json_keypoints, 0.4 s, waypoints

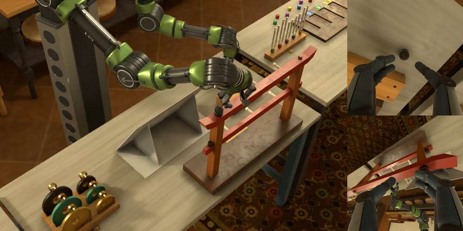R 718 -121 460, -10 30 -95, -62 -76 -18, 40, tips 0 -28 145, 12 28 147, -12 29 146. L 434 419 76, 1 0 -100, -14 99 0, 42, tips 0 30 145, 12 -29 146, -12 -29 146. Base. Camera 1161 -1202 1587, -37 58 -72, 84 54 1
{"right": {"points": [730.3, -157.4, 574.0, 736.9, -98.2, 465.6, 699.7, -143.6, 454.9], "thumb": [0.0, -28.5, 145.3], "index": [11.5, 27.9, 146.7], "middle": [-11.5, 28.6, 146.2]}, "left": {"points": [433.0, 419.5, 196.0, 429.4, 449.9, 76.0, 438.3, 388.9, 76.1], "thumb": [0.0, 29.8, 145.2], "index": [11.5, -29.2, 146.3], "middle": [-11.5, -28.7, 146.5]}, "base": [0.0, 0.0, 0.000]}

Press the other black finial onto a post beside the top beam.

{"right": {"points": [730.4, -157.3, 573.8, 737.0, -98.2, 465.4, 699.8, -143.7, 454.8], "thumb": [0.0, -28.7, 145.4], "index": [11.5, 28.0, 146.7], "middle": [-11.5, 28.9, 146.2]}, "left": {"points": [432.9, 418.0, 161.4, 428.0, 448.6, 41.5, 436.9, 387.8, 41.4], "middle": [-11.5, -28.8, 146.4]}, "base": [0.1, 0.0, 0.000]}
